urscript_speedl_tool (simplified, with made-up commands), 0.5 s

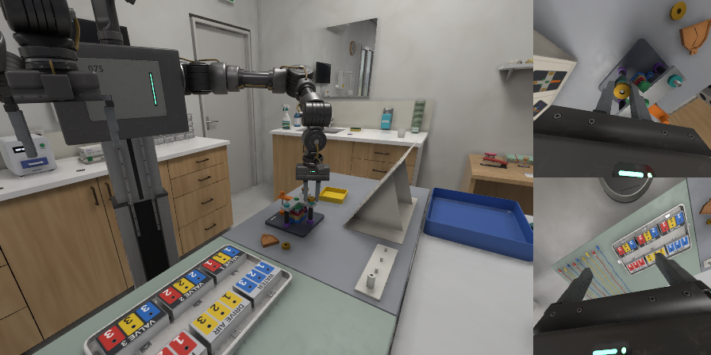R -343 77 423, 0 100 0, 80 0 60, 110. L 148 354 775, 0 100 0, -99 0 14, 27. Camera 465, -1 33 94, 100 3 0

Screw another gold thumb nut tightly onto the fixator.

right: speedl(in_tool([0.000, 0.000, 0.000, 0.00, 0.00, 0.00]), a=5)
right: rq_move(0)
left: speedl(in_tool([0.000, 0.000, 0.001, 0.01, -0.01, 1.96]), a=5)
left: rq_move(213)
